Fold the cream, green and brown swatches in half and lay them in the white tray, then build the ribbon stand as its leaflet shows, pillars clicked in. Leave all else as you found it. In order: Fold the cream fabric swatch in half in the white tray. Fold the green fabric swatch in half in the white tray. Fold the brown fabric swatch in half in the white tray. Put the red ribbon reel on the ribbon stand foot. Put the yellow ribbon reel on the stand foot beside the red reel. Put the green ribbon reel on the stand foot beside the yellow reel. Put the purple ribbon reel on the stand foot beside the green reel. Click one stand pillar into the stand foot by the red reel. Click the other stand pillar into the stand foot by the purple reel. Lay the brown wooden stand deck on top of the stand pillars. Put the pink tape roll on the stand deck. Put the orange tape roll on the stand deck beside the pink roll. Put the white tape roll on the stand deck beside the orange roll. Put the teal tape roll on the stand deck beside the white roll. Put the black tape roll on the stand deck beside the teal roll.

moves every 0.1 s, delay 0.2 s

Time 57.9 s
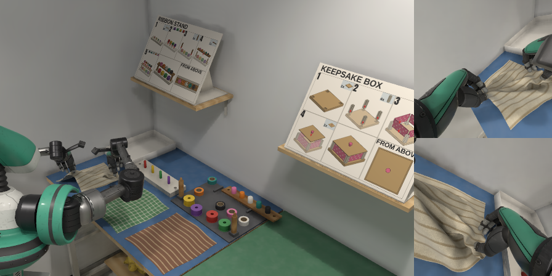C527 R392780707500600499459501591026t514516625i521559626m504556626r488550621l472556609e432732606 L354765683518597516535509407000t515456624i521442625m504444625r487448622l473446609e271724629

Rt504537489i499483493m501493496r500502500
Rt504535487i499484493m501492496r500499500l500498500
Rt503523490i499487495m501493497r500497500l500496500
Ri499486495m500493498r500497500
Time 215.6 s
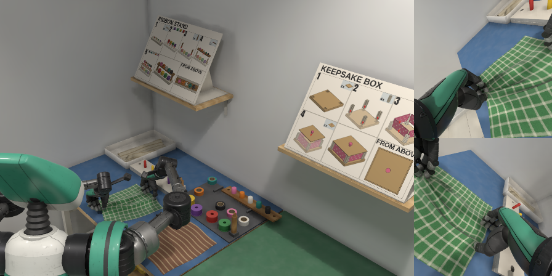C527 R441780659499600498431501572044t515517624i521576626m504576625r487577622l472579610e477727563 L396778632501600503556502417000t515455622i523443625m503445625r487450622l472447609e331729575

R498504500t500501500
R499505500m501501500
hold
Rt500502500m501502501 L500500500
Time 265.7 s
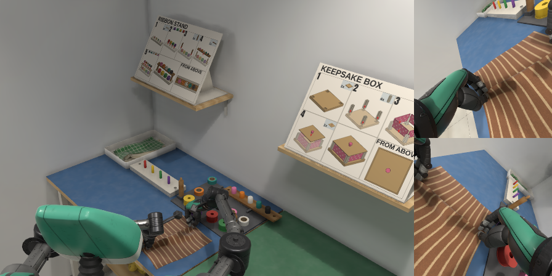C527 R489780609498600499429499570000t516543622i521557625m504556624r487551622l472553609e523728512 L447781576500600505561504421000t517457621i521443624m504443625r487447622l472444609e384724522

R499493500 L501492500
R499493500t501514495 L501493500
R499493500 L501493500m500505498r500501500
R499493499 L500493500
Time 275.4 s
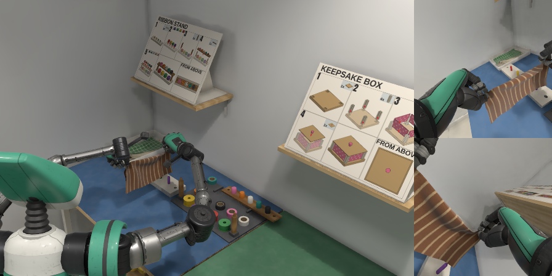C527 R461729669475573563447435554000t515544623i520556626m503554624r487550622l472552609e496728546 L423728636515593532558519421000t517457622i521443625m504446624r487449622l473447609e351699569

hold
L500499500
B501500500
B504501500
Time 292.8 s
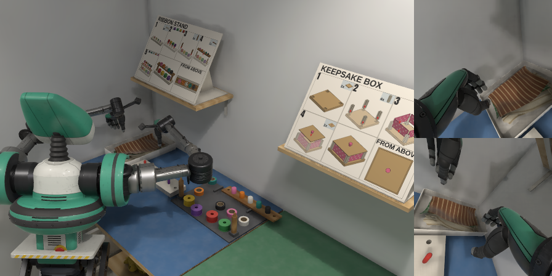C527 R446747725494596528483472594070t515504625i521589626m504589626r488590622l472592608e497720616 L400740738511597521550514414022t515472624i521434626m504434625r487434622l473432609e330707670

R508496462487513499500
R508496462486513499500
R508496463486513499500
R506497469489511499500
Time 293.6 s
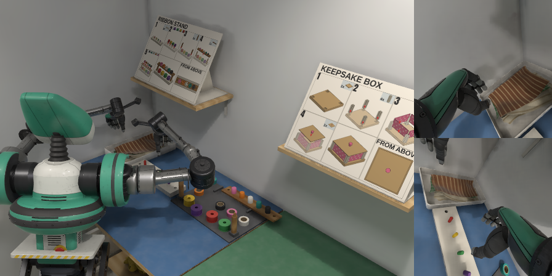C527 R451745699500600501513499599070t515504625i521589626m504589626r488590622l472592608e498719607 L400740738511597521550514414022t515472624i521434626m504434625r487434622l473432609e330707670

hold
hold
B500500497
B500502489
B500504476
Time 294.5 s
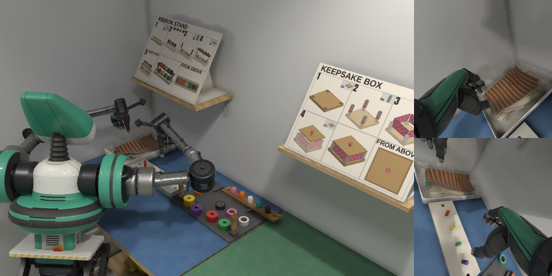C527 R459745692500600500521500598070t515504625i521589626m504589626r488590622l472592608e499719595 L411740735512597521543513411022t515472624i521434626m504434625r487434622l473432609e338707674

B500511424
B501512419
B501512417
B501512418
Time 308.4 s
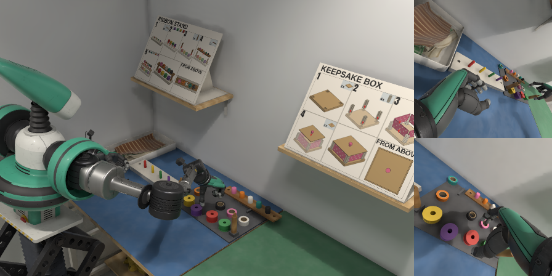C527 R508760620499600500573500568069t515505624i524589625m506589625r491540566l479539559e473689522 L409762685571524433439473425022t515472624i521434626m504434625r487434622l473432609e307756633

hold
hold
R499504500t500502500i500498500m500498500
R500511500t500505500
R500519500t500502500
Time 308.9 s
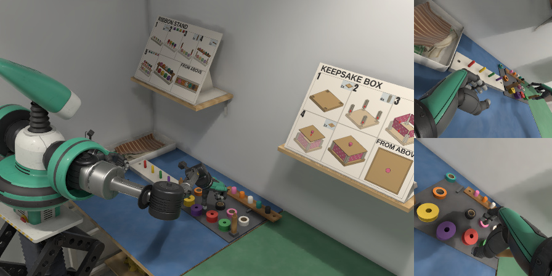C527 R509761620499600501573500568068t515505624i524588625m506588625r491540566l479539559e473689522 L409762685571524433439473425022t515472624i521434626m504434625r487434622l473432609e307756633

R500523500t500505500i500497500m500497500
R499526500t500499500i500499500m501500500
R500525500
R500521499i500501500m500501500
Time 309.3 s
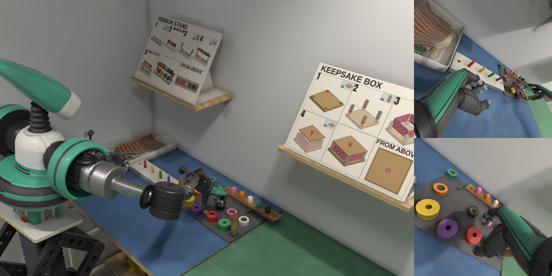C527 R509769620499600500573500568061t515509624i524586625m506585625r491540566l479539559e474691525 L409762685571524433439473425022t515472624i521434626m504434625r487434622l473432609e307756633

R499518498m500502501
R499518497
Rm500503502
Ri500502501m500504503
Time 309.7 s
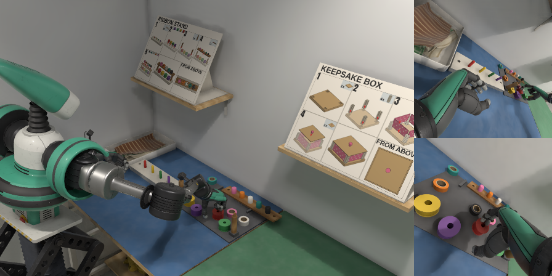C527 R510773621502600503573496568062t515507624i523585625m506584624r491540566l479539559e474692526 L408762684571524433439474425022t515472624i521434626m504434625r487434622l473432609e307756633

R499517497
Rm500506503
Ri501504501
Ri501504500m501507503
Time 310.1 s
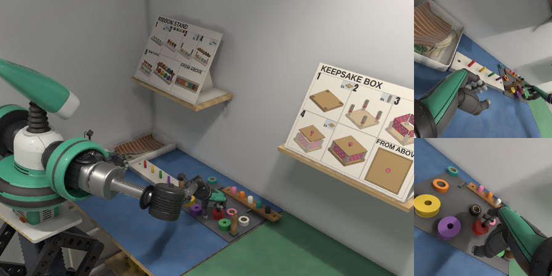C527 R510773621503600504573495568061t515507624i523584625m506583624r491540566l479539559e474692525 L408762684571524433439474425022t515472624i521434626m504434625r487434622l473432609e307756633

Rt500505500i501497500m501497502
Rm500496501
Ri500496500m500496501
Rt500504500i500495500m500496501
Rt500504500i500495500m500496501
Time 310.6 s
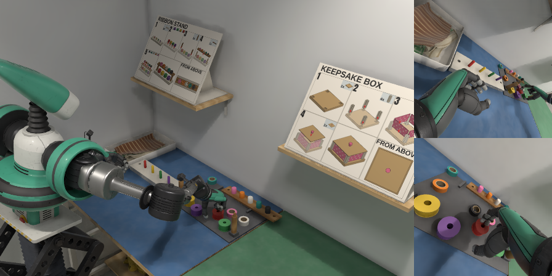C527 R510773621503600504573495568056t515511625i524583625m506581624r491540566l479539559e474692525 L409762684571524433439474425022t515472624i521434626m504434625r487434622l473432609e307756633

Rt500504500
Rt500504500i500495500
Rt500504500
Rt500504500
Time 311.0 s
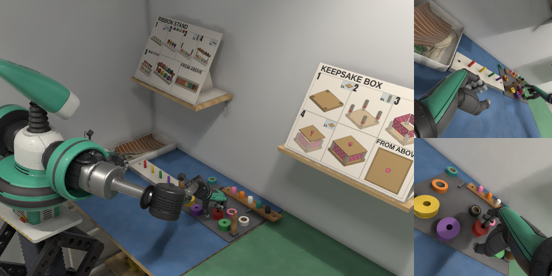C527 R510773621503600504573495568050t515515625i524581625m506580624r491540566l479539559e474692526 L409762685571524433439474425022t515472624i521434626m504434625r487434622l473432609e307756633

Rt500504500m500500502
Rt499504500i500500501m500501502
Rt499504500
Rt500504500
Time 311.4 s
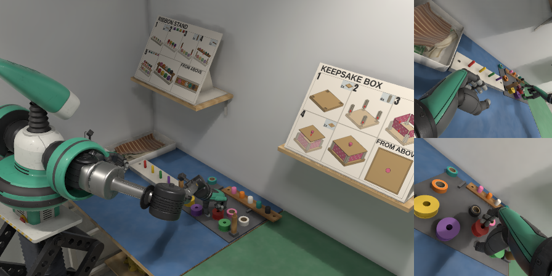C527 R510773621503600504573495568046t516520625i524581625m506580624r491540566l479539559e474692526 L409762684571524433439474425022t515472624i521434626m504434625r487434622l473432609e307756633

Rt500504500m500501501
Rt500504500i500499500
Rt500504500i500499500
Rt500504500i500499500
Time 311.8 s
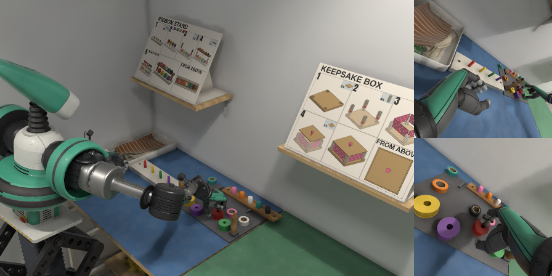C527 R510773621503600504573495568042t515525625i523583625m506581624r491540566l479539559e474692525 L409762684571524433439474425022t515472624i521434626m504434625r487434622l473432609e307756633

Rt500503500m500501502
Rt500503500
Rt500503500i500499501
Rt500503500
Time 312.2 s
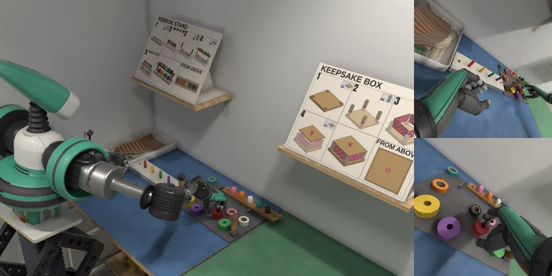C527 R510773621503600504573495568038t515529625i523583625m506582624r491540566l479539559e474692525 L409762684571524433439474425022t515472624i521434626m504434625r487434622l473432609e307756633

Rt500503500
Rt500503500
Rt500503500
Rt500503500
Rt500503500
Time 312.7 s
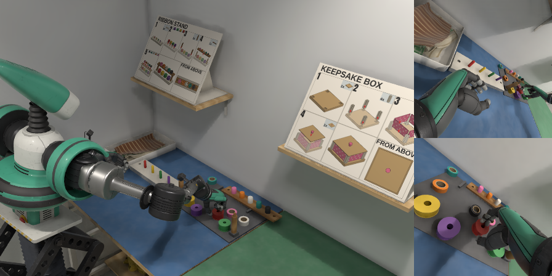C527 R510773621503600504573495568034t515533625i523583625m506582624r491540566l479539559e474692525 L409762684571524433439474425022t515472624i521434626m504434625r487434622l473432609e307756633

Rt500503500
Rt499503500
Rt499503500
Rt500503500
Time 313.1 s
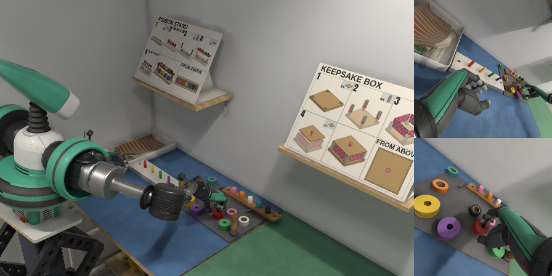C527 R510773621503600504573495568030t516537625i523583625m506582624r491540566l479539559e474692525 L409762684571524433439474425022t515472624i521434626m504434625r487434622l473432609e307756633

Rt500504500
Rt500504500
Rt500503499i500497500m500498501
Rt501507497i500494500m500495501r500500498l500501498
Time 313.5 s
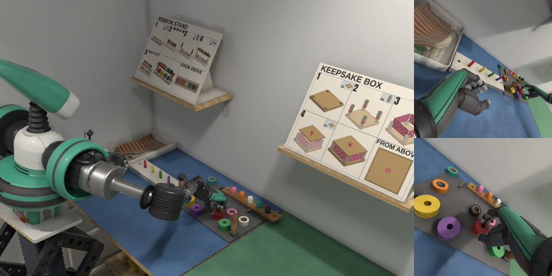C527 R510773621503600504573495568027t515541625i523583625m506582624r491540566l479539559e474692525 L409762684571524433439474425022t515472624i521434626m504434625r487434622l473432609e307756633

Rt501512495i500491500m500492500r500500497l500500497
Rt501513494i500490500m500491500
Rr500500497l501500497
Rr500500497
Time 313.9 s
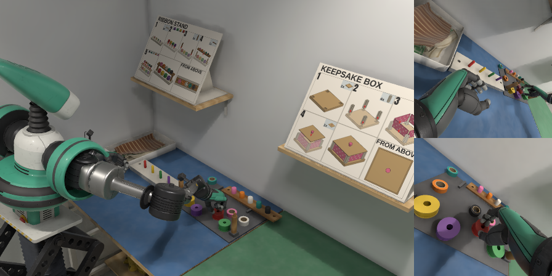C527 R510773621503600504573495568018t516548622i523581625m506580624r491540564l479539557e474692526 L409762685571524433439474425022t515472624i521434626m504434625r487434622l473432609e307756633

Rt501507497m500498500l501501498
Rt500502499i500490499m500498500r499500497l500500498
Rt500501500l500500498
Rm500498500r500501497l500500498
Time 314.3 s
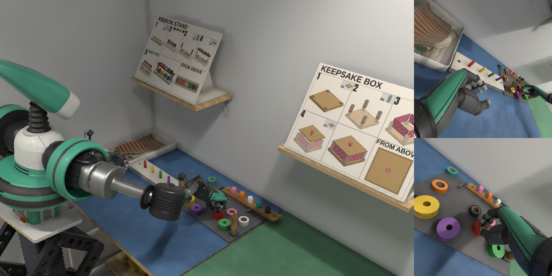C527 R510773621503600505573495568006t516556618i524581625m506573623r490540560l479540554e474692526 L409762685571524433439474425022t515472624i521434626m504434625r487434622l473432609e307756633

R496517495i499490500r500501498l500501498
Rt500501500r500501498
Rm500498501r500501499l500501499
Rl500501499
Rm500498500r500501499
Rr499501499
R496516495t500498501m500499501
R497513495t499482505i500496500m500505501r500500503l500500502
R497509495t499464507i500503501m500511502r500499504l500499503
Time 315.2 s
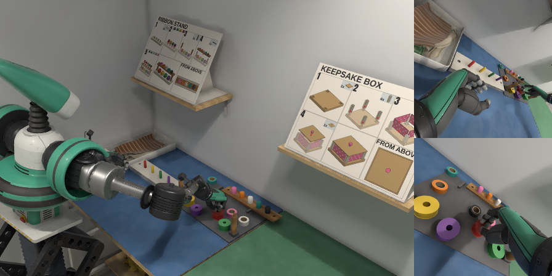C527 R510773621503600505573495568004t517558618i523581625m506572623r490542556l478541551e474692526 L409762685571524433439474425022t515472624i521434626m504434625r487434622l473432609e307756633

R497502496t499454505i501506501m500514502r500498508l501498507
R499496497t499465502i500505501m500515502r500499506l500499504
R501490499t499480499i500503500m500513501
R501486500m501509500r500500502l500500502
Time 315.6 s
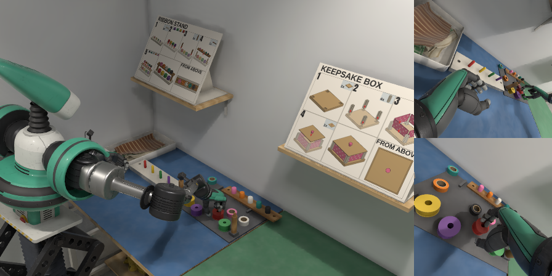C527 R509772620501600502574498568056t515514625i524587626m506584625r490540563l479540557e474692525 L409762684571524433439473425022t515472624i521434626m504434625r487434622l473432609e307756633

R500487501i500500499m501500500r500500502
R500491500i500499500m500497500
hold
Rl501500501
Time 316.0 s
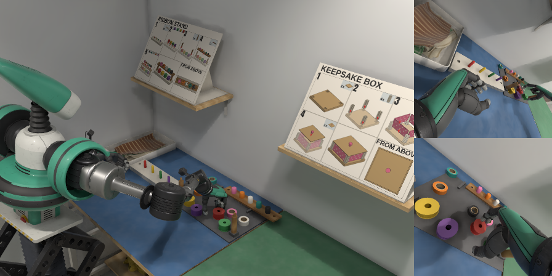C527 R510768620500600501573500568067t515507624i524587625m507590625r490540566l478540559e474691524 L409762685571524433439473425022t515472624i521434626m504434625r487434622l473432609e307756633

Rm500499500
hold
hold
hold
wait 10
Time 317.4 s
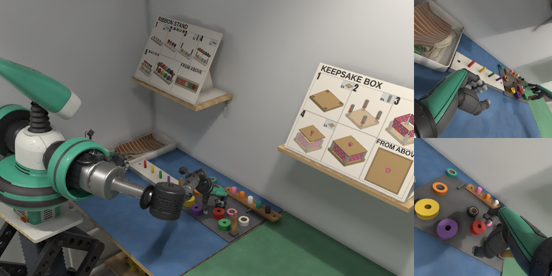C527 R510767620499600501573500568066t515507624i523587626m506588625r490540566l479540559e474691524 L409762685571524433439473425022t515472624i521434626m504434625r487434622l473432609e307756633

hold
R505502504t500503500i500497500m500496500
R510504509t501505500i500499500m500498500e505499512
R513505512t500503500i500499500m500498500
R513504511t500504500i500499500m500498500
R508503506t500499500i500498500m500499500
R503500502t500499500
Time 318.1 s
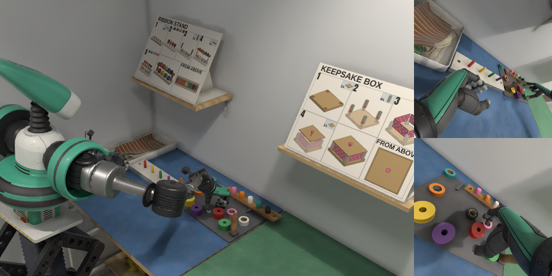C527 R514769624499600500573500568060t515510624i523585626m506585625r490540566l479540559e476691529 L409762685571524433439473425022t515472624i521434626m504434625r487434622l473432609e307756633

hold
hold
hold
R500504500
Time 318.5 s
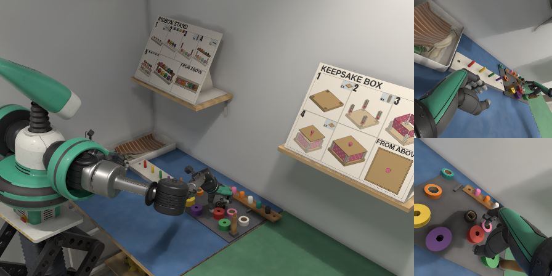C527 R515769625499600500573500568059t515510624i523584626m506584625r490540566l479540559e476691530 L409762685571524433439473425022t515472624i521434626m504434625r487434622l473432609e307756633

R500508500
R500513500
R500516500
R499515499
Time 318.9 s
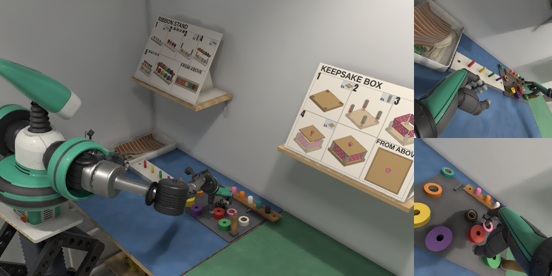C527 R515772625499600500573500568059t515510624i523584626m506584625r490540566l479540559e476692531 L409762685571524433439473425022t515472624i521434626m504434625r487434622l473432609e307756633

R500510499
R500506499
hold
hold
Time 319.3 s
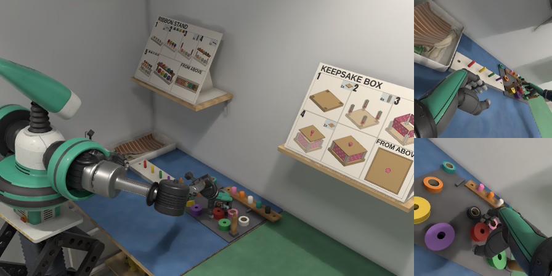C527 R515777625500600500573500568059t515510624i523584626m506584625r490540566l479540559e476693532 L409762685571524433439473425022t515472624i521434626m504434625r487434622l473432609e307756633

hold
Rt500505500i500496500m500495500
hold
Rt500505500i500495500m500495500
Rt500504500i500495500m500495500
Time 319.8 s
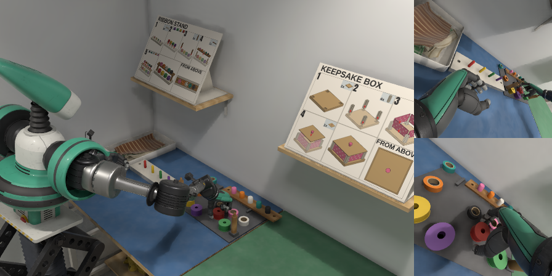C527 R515777625500600500573500568052t515513624i523581626m506580625r490540566l479540559e476693532 L409762685571524433439473425022t515472624i521434626m504434625r487434622l473432609e307756633

Rt500504500i500495500m500495500
Rt500504500i500494500m500495500
Rt500504500i500494500m500495500
Rt500502500i500498500m500499500
